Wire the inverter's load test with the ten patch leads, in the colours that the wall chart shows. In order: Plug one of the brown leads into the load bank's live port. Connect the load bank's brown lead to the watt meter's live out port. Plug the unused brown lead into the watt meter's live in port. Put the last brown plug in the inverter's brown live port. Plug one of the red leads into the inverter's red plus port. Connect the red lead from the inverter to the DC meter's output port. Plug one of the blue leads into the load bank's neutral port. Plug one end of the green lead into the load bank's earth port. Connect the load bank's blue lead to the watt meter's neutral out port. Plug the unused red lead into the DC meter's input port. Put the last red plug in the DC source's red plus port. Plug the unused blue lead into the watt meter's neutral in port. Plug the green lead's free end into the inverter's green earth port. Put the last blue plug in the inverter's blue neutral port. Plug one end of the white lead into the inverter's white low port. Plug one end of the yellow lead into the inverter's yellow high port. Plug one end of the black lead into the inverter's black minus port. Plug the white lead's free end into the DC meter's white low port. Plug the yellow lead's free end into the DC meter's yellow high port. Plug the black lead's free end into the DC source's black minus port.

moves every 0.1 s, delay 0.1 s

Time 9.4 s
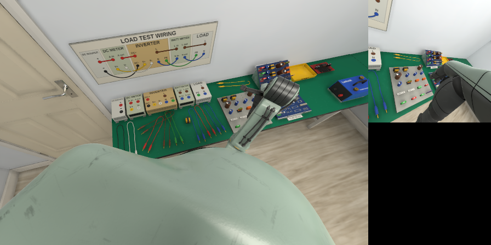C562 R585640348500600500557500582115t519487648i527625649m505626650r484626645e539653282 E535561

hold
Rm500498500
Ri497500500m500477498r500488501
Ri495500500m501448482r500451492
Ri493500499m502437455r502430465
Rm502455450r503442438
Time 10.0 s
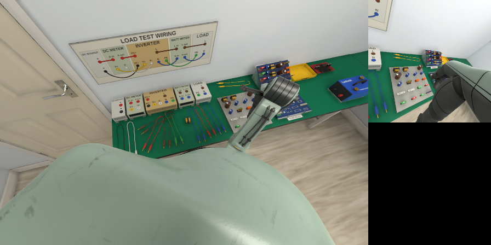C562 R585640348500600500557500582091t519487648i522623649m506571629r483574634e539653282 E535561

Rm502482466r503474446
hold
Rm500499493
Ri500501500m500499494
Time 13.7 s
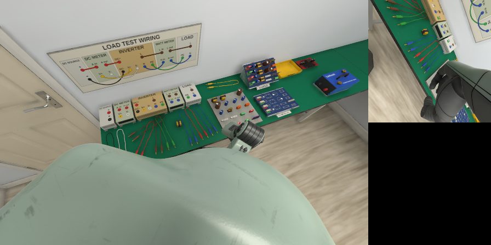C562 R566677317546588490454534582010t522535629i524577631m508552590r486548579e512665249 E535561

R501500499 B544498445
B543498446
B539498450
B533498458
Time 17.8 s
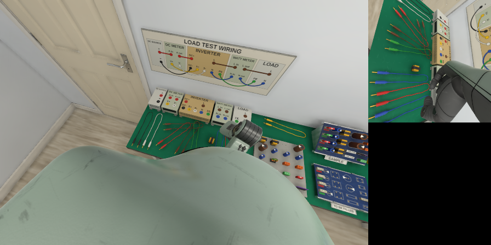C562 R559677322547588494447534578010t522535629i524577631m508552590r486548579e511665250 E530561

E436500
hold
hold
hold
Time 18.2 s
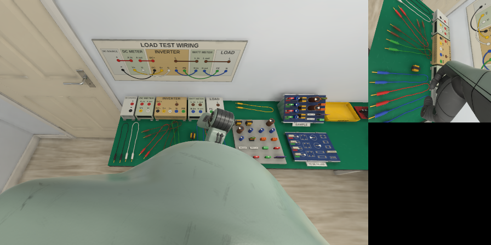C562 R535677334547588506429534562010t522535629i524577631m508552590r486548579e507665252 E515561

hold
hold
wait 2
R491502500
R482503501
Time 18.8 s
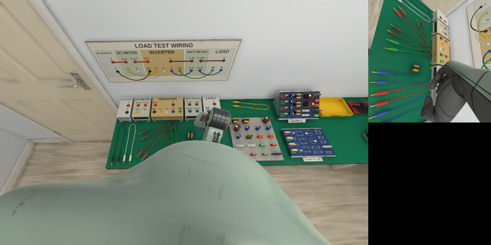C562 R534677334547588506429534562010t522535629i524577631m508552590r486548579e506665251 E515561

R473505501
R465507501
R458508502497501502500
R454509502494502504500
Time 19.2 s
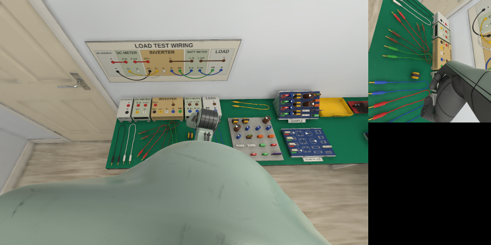C562 R520680335547588505429534562010t522535629i524577631m508552590r486548579e505665248 E515561

R452510503493503506500
R452510503492504507500
R452509503491504507500
R453509503491503507500
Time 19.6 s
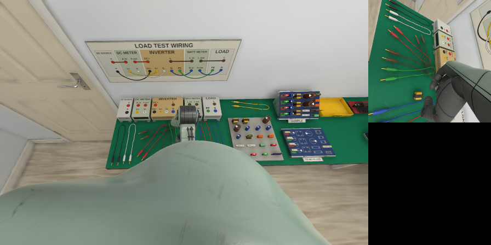C562 R499684335540591492430536561010t522535629i524577631m508552590r486548579e504665254 E515561

R453510502492503507500
R453510502492504507500
R458508503493504506500
R465507502494503506500
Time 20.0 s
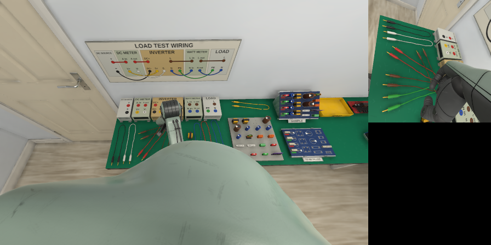C562 R475689336531592477430538560010t522535629i524577631m508552590r486548579e501664261 E515561

R474505502495502505500
R483503501497501503500
R491501501
hold
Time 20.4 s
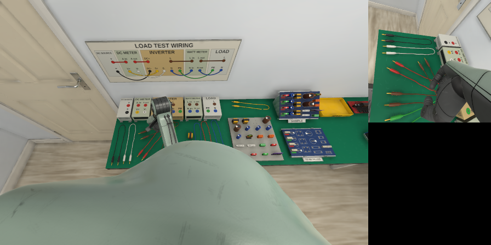C562 R467690336527592472430539560010t522535629i524577631m508552590r486548579e499664264 E515561

R500500500500500501500
hold
Rt500502500i500498500
R498494501501501503500t500502499i500498499
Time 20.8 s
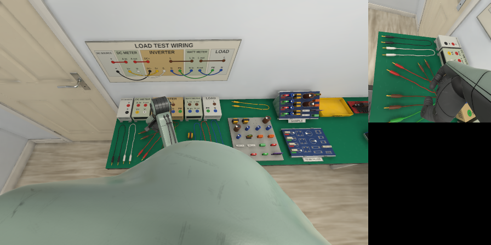C562 R467690336526592472429538560010t522535629i524577631m508552590r486548579e499664264 E515561

R494489502501502505500t500509496i501492496m500500497r500501498
R486491506501503507500t500502500i500498500m500501500r500501500
R478497510502503510500t501503499i501496499m500500499r500500499
R472504513503504512500t500496502i500502502m500500502r500500501
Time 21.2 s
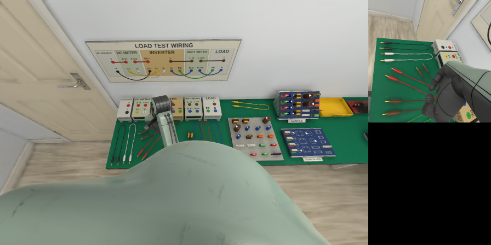C562 R461687338517595473428531563002t523541627i524573629m508553588r486549579e499663265 E515561

R469511514503505514500t500499500i500499500m500500501
R468515513504505515500t499498501i499502501
R469518512504505515500i499502501
R470521512504505515500
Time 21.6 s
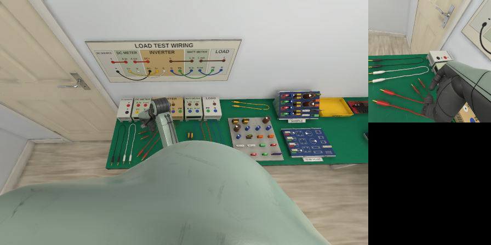C562 R445693345492597477429511569005t522539628i524574630m508552589r486549579e499664263 E515561

R472523512504505514500
R476522510504505513500
R481521508503504511500
R489518504502503509500
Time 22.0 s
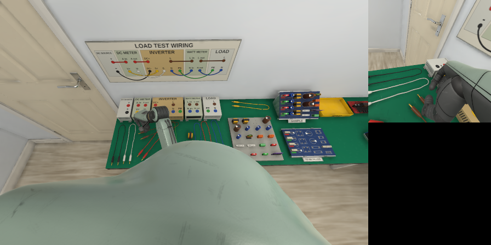C562 R434702349475595482432496573006t522538629i524574631m508553590r486549579e500664260 E515561

R494513502502502506500
R498507501502501503500
R499503500
R500501500
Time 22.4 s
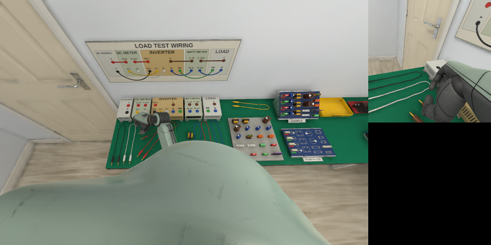C562 R431706351468593485434490575006t522538629i524574631m508553590r486549579e500665259 E515561

hold
R501501499
R506506494499501501500
R511513488498501502500
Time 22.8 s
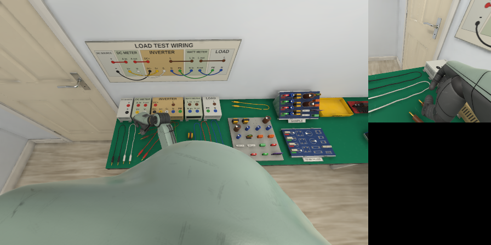C562 R432707350467593485435489575006t522538629i524574631m508553590r486549579e501665257 E515561

R514520485498501503500
R514524485498502503500
R510525489498502502500
R505522495
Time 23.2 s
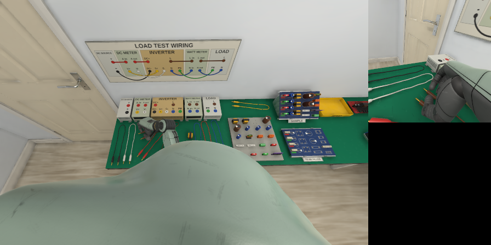C562 R437716344463591483437489577006t522538629i524574631m508553590r486549579e503665250 E515561

R501517499499500501500
R500512500
R500508500
R500505500
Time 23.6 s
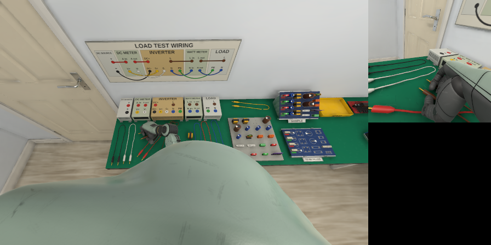C562 R438724343462591481437489577006t522538629i524574631m508553590r486549579e503665250 E515561

hold
hold
R500501500t500504500i500496500
Rt500505500i501495500
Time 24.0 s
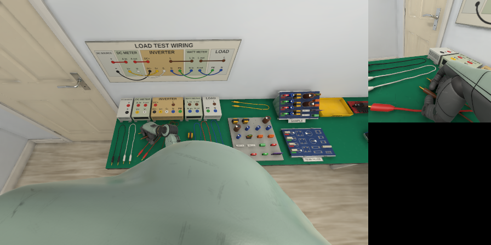C562 R438724343462591481437490577003t522540628i524573631m508553589r486549579e503665251 E515561

Ri501495500
Rt500503500i501495500
Rt500503500i500500499
Rt500502499i500496498
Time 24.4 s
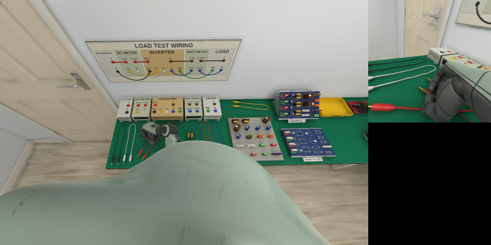C562 R438724343462591482437489577000t523542629i525569631m508553590r486549579e503665251 E515561

Rt500503498i501495498m500500498r500500499
Rm500500497r500500498
hold
Ri500496498m500500498r500500498
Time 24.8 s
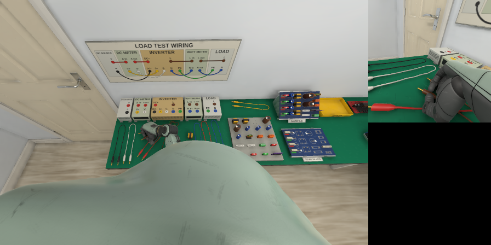C562 R438724343462591482437489577000t523542628i525568631m508553587r486549578e503665251 E515561

Rt500504498i500495498
Rt500505498m500500498r500500498
hold
Rt500506497i501494497
Rt501507497i502493497m500500499r500500499
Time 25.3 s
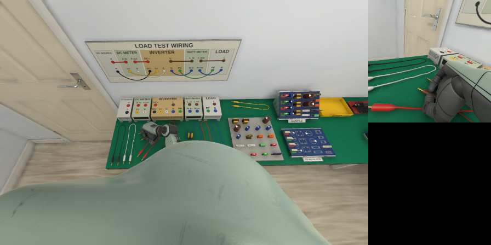C562 R438724343462591482437489577000t522542628i525567630m508553585r486549575e503665251 E515561

hold
Rt501508496i501492496m500500499
hold
Rt501510496i501491496m500500499r500501499
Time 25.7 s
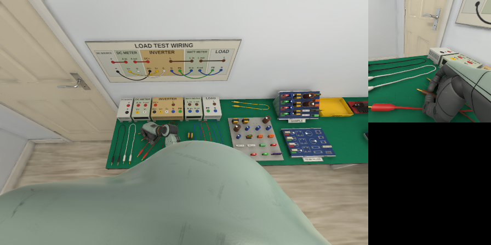C562 R438724343462591482437489577000t522542628i525567630m508553584r486549575e503665251 E515561

hold
R500499500t501511495i502490495m500500499
R500497500t501512494i502489494m500500499r500500499
R500493500i502488493m500500498
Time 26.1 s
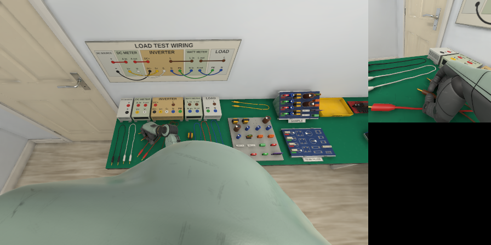C562 R438723343462591481437490577000t522543629i525567631m508553583r486550573e503665250 E515561

R500488500t501513494m500500497r500501497
R500486500t501511495i502489494m500500496r500501497
R500486500r500501497
R500490500m500501497r500501497
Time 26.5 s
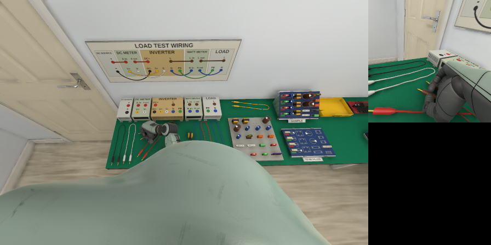C562 R438718343462591482437489577000t522543629i524567631m508553578r486551570e503665250 E515561

hold
hold
R500500500
hold
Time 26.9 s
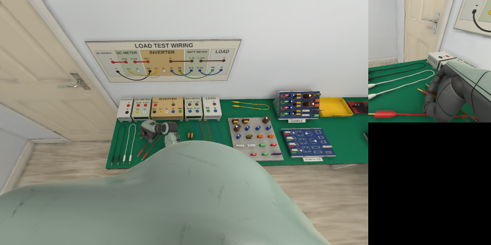C562 R438717343462591482437489577000t522543629i524567631m508554577r486552568e503665250 E515561

hold
R500501499500500499500
R498506496497499497500
R496512493495499495500
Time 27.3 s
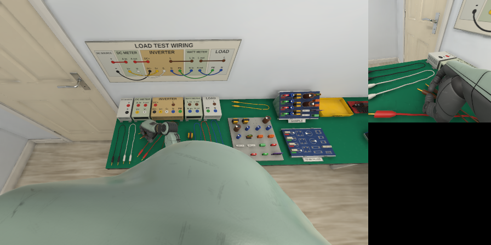C562 R438717342463591481437491577000t522543629i524567631m508554577r486552568e503665250 E515561

R496513495496499496500
R498510498
R500508500
R501505500t501509496i502492496m500500499
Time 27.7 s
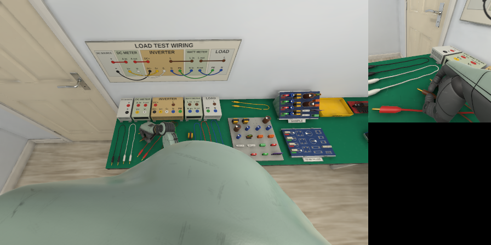C562 R437722340468591476436497576000t522543629i524567631m508554577r486552568e503665252 E515561

R501502500t500503499i500497499
R500501500t500499500i500501500m500500501
Rm500500501
Rt500498500i500501500
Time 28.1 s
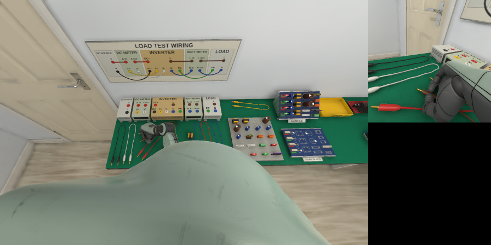C562 R437723340467591476436497577000t522542629i524567631m508554577r486552568e503665252 E515561

Ri500502500
Rt500496500i499503500
Rt500496500i499504500
Rt500498500i499504500m500499503r500499503
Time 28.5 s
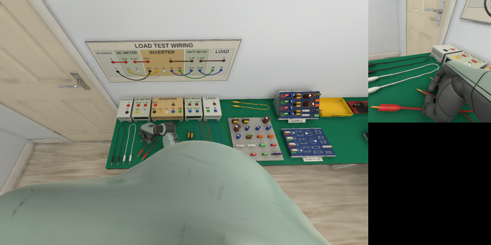C562 R437723340467591476436497577003t522539629i524570631m508554577r486552568e503665252 E515561

Rt500501500i500502499m500499507r500499506
Rm500499509r500499506
Rm500500507r500499506
Rm500500503r500498505
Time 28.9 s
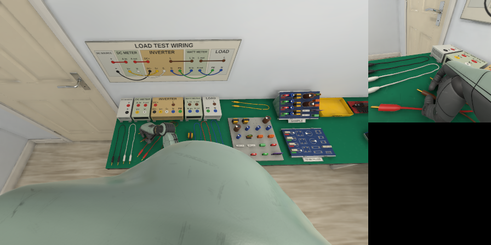C562 R437723340467591476436497577004t522539629i524573631m508552585r486550574e503665252 E515561

Rm500500503r500498504
Rr500499503
R500501500m500500502
R500503500
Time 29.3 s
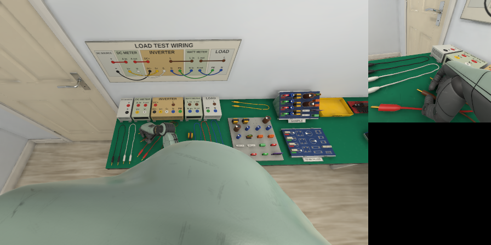C562 R437724340467591476436497577004t522540629i524573631m508552589r486548579e503665252 E515561

hold
hold
hold
Rt500503500i500497500
Rt500505500i500495500
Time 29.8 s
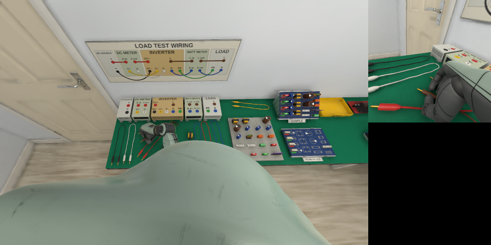C562 R437724340467591476436497577003t522540629i524572631m508552589r486548580e503665252 E515561

hold
Rt500504500i501495500
Rt501503498i501496498r500500499
Rt502512493i503488493m500500497r500500497
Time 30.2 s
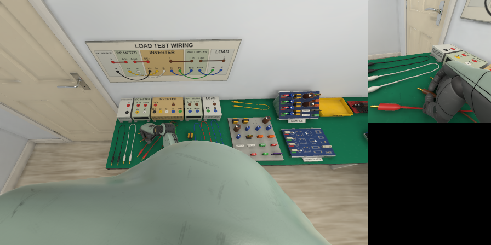C562 R437724341467591476436497577000t522543629i525569631m508552589r486548580e503665252 E515561

Rt502515491i503486491m500500496r500500496
Rt501515492i502485491r500500496
Rt502516492i501484491m500500496r500500497
Rt502512494i498487493m500500496r500500497
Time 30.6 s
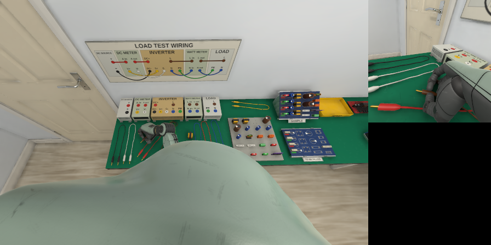C562 R437724341467591476436497577000t521545628i528568631m508552584r486548575e503665252 E515561

Rt503511494i499488493m500500496r500501497
Rm500500496r500501497
Rt503512493i502487492m500500496r500501497
Rt503514492i503485491m500500496r500501497
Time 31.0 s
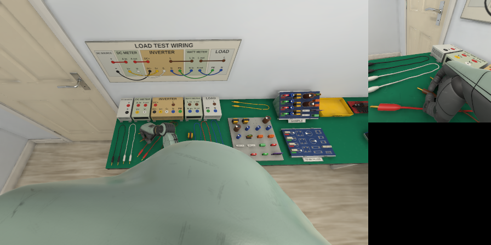C562 R437724340467591476436497577000t522545628i524568631m508552579r486549571e503665252 E515561

Rt503517491i504483489m500501497r500501497
Rt503518490i503482488r500501498
Rt503520489i503481487m500501499r500502499
Rt503518489i504482488r500501499
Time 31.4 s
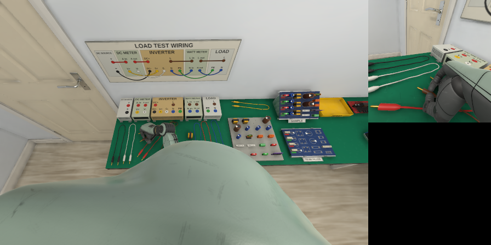C562 R437724340467591476436497577000t522545628i525567631m508554576r486551568e503665252 E515561

Rt503520488i504481487
R500497500500500501500
R501490500500500502500t503516491i503484490m500501499r500501499
R504481502500499502500t502511494i502488493m500501498r500501498
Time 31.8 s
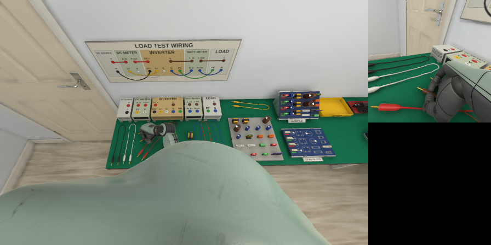C562 R437722340466591476436496577000t523545628i525567631m508554575r486552567e503665251 E515561

R510474505500499503500t501509495i501490494m500501499r500501499
R519471509500499505500t502510495i502489494
R530470512499499506500t503513493i503487492m500499501r500500501
R537469515499499506500t503515492i503485491
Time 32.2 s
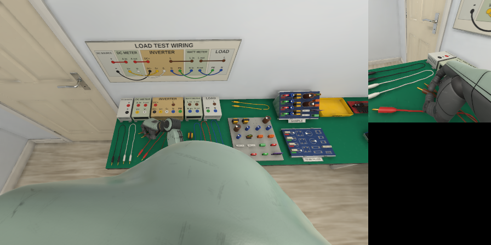C562 R445710344460589476435492576000t523545628i527567631m508555574r486553566e503665253 E515561

R538469516499498506500t502517491i501483489r500499501
R538469516499498506500t503519489i502481487
R538469516499498505500t504522487i505480486
R538469516499498505500
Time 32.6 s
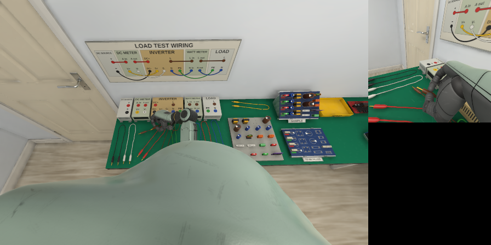C562 R462695351453584474435486574000t523545628i525567631m508554575r486552567e506664261 E515561

R538469516499499506500
R538469516499499506500
R537469515500498505500
R536467514500498505500
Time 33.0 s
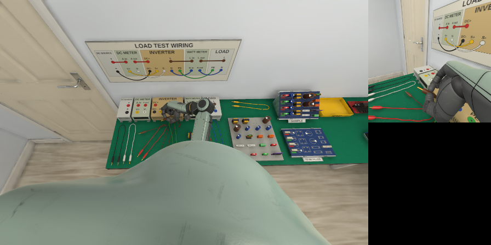C562 R479681357446580474435480573000t523545628i525567631m508554575r486552567e511662272 E515561

R535465513499498506500
R531461511499498506500
R524457508500499505500
R515454504500499505500
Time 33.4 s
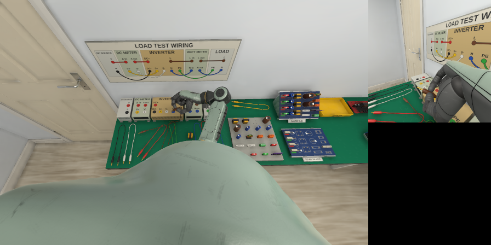C562 R492663362440575473435474572000t523545629i525567631m508554575r486552567e519657283 E515561

R506452500500499505500
R499451496500499505500
R493451493500498506500
R489452492500498506500
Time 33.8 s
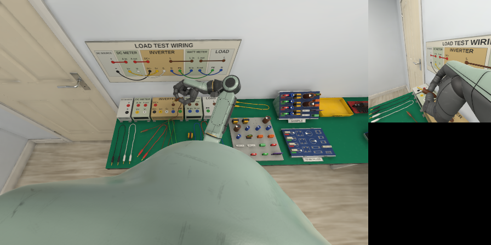C562 R492641361434570472436469571000t523545628i525567631m508554575r486552567e522654289 E515561

R487453492500499506500
R486452491500499506500
R486452491500499506500
R487453491500499506500
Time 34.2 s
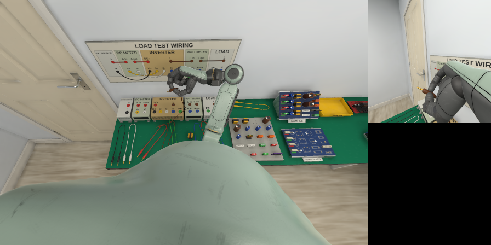C562 R486620357430565471438463569000t523545628i525567631m508554575r486552567e523652294 E515561

R487452491500499506500
R487452491500499505500
R487453491500499505500
R487455491500499506500
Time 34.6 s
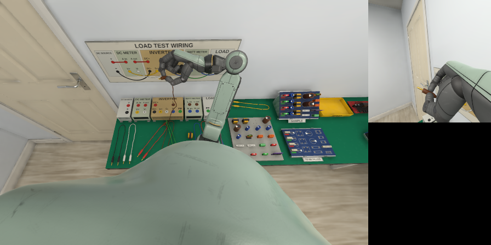C562 R481598352426560471440459568000t523545629i525567631m508554575r486552567e525647302 E515561

R489458492500499506500
R492468494
R496485498500500502500
hold
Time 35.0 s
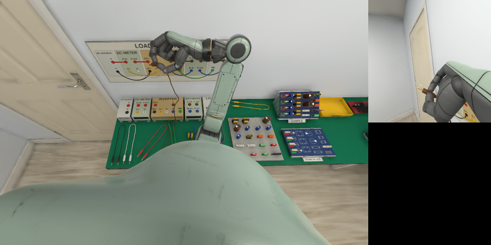C562 R477584350423556470442456568000t523545628i525567631m508554575r486552567e526642307 E515561

R500501500
Rt503518490i504482488
Rt502514493i503486491m500501499r500501498
Rt502510495i502490493
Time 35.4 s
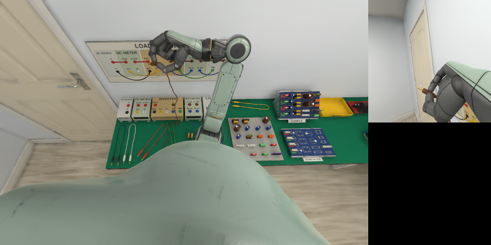C562 R477585350423556470442455568000t523545629i525567631m508554574r486552566e526642307 E515561

Rt502509496i502490494r500501500
Rm500500501r500500501
hold
hold
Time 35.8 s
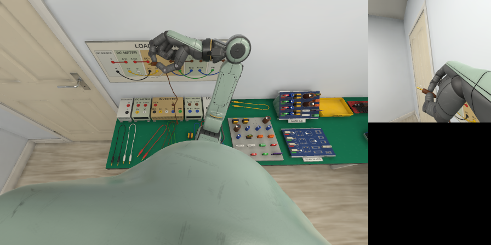C562 R477585350422556470442455568000t523544629i526567631m508555575r486552566e526642307 E515561

hold
hold
hold
hold
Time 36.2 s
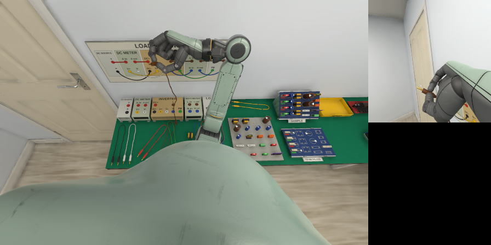C562 R477585350422556470442455568000t523544629i526567631m508555575r486552567e526642307 E515561

hold
hold
hold
hold
